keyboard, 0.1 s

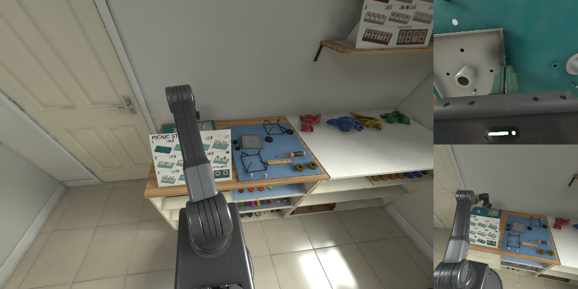R -173 690 844, 2 100 0, -98 1 -19, 3. Base. Head -6 46. Camera 759, 0 72 69, 100 0 0

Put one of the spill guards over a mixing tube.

> z12
